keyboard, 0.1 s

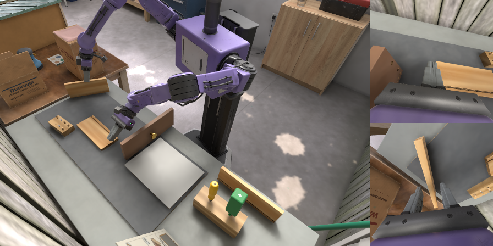R -511 735 995, -25 97 -9, 29 -1 -96, 45. L -302 785 616, -55 59 -59, -73 -1 68, 0. Base. Camera 1624, 3 74 67, 100 -4 0

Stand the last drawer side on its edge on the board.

R> d1 r6 s4 k1 e3 l1 L> z4
